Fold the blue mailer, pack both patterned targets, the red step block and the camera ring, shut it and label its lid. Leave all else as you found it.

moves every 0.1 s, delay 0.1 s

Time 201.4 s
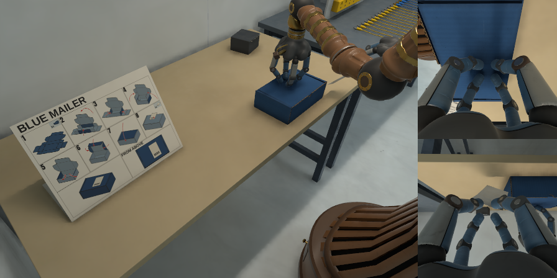C543 R640652516451571550414450486029t500475679i524500679m500524679r475500679e776585465 L571662513500600500400500501029t500525679i524500678m500476678r476500679e601602414

R489485509 L497495497
R487482512 L495491497r499500500
R486482511i500499500 L494489496t500498499r501500499
R483482508e483511510 L491488493t500497498r502500499
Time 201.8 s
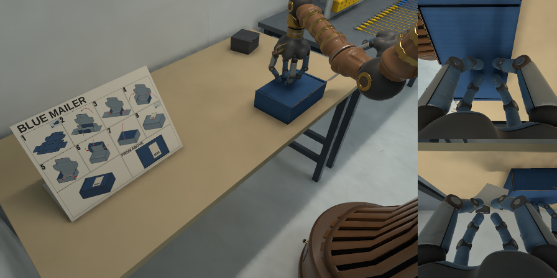C543 R636647520451571550414450486029t500475679i524500679m500524679r475500679e773587468 L570661513500600500400500501033t500529681i524500678m500476678r473500680e601602414

R480484505501501500500e478514508 L486488491t500497499
R477487501502501499500i501500500 L479489487t500498499
R474490496502502499500 L475491484
R473492491503502499500 L474492484
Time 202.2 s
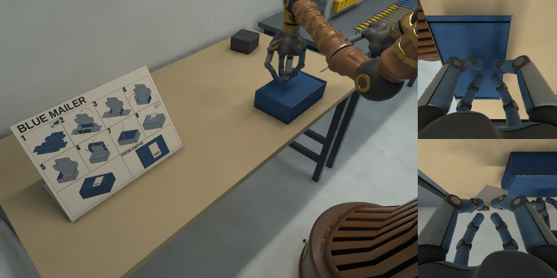C543 R627640524451571551414451486029t500475679i524499679m500524679r475500679e764593471 L564656509500600500400500501030t500525679i524500678m500476678r475500679e599602413

R472493488503502499500i500501500 L476493485e497500499
R472495485503502499500 L481494487
R473496482503502499500 L486496490
R475498480503502499500 L489498492
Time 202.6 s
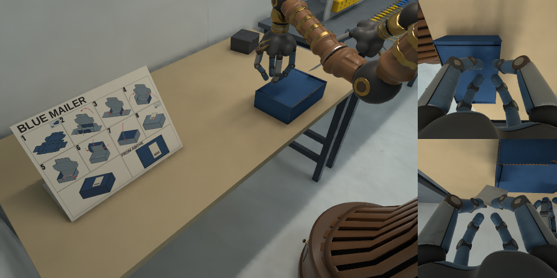C543 R615637519454569555413453487029t500475679i525500679m500524679r475500679e750601469 L554653503501600500400501501029t500525679i524500678m500476678r475500679e598602411

R475499479503502499500e469511498 L493499494
R475499478503502499500 L495500495
R475499478503501498500i500500501 L494500495
R476499478503501498500 L494499495
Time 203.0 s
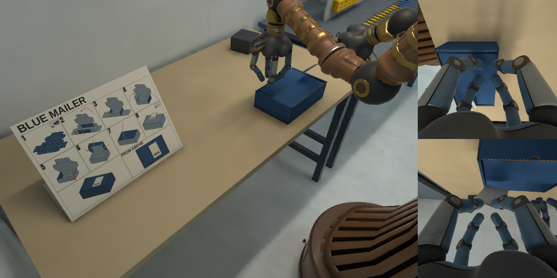C543 R604637511457567560412455487029t500475679i525500679m500524679r475500679e737606467 L550653501500600500400500501029t500525679i524500678m500476678r475500679e597602410

R478499479503502499500 L495499495
R487499487 L497499497
R496499496
Ri499500499
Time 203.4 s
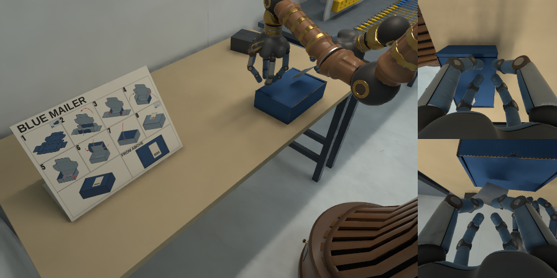C543 R595637503459566563411457488029t500475679i525500680m500524679r475500679e726609464 L547653499501600500400501501029t500525679i524500678m500476678r475500679e596602410

hold
hold
hold
hold
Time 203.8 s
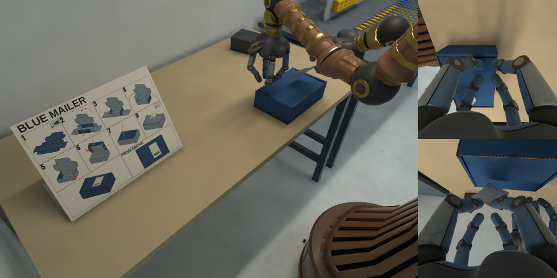C543 R595637503459566563411457488029t500475679i524500679m500524679r475500679e726609464 L547653499500600500400500501029t500525679i524500678m500476678r475500679e596602410

hold
Le493500497
Ri501500500 Le489499495
Le488499495
